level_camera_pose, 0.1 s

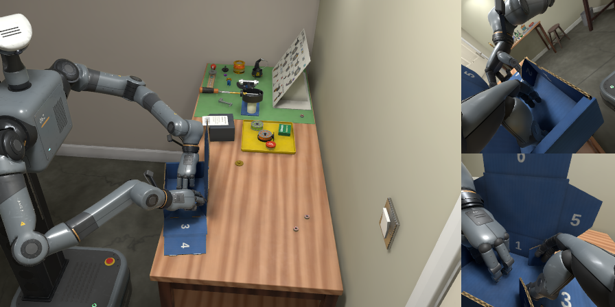R -126 1040 1075, 7 85 53, 99 -13 8, 58, tips 18 9 124, 27 84 125, 6 83 125, -13 40 67. L -145 1074 1195, 2 100 -2, 10 1 100, 63, tips 17 -7 124, 27 -86 125, 6 -86 125, -13 -41 66. Base. Camera 1893, 2 61 80, 100 -3 0
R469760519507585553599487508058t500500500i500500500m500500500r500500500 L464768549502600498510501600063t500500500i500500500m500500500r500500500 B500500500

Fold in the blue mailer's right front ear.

R471761518512583555599484502053t499505500i500497500m500497499r500500498 L463772549500600495509505599048t505495501
